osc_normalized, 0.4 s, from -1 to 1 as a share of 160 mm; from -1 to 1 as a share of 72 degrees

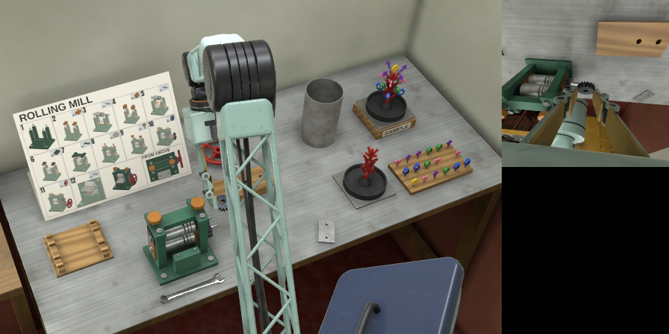R -161 -620 132, 7 51 -86, -99 13 -1, 39. Base. Camera 411 469 1611, -34 -58 -74, -88 47 4

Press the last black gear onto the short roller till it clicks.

[0.007, 0.032, 0.069, -0.231, -0.020, 0.285, 0.66, 0.000, 0.000, 0.000]
